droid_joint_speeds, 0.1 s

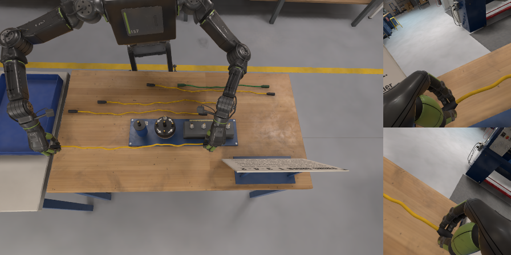R joints 50 75 -56 85 82 -49 16, 511 -466 119, -5 18 -98, 99 -10 -6, 11, tips 15 33 125, 24 59 125, 6 59 125, -10 43 56, -22 42 51. L joints 55 40 -52 82 58 -58 30, 612 196 116, -2 -26 -97, -99 13 -2, 11, tips 15 -32 125, 23 -57 126, 6 -57 126, -10 -42 56, -22 -41 51. Torso joints 466. Base. Camera 900 13 1111, -35 12 -93, 19 98 6

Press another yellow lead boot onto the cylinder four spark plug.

[0.04, -0.11, 0.17, -0.46, 0.82, -0.33, -0.68, 1.00, 0.000, 0.000, 0.000, 0.000, 0.000, 0.000, 0.000, 0.000, 0.000, 0.000, 0.000, 0.000, 0.000, 0.000, 0.000, -0.26, 0.20, 0.33, 0.04, 0.78, 0.22, -0.25, 1.00, 0.000, 0.000, 0.000, 0.000, 0.000, 0.000, 0.000, 0.000, 0.000, 0.000, 0.000, 0.000, 0.000, 0.000, 0.000, 0.000, 0.000, 0.000, 0.00]
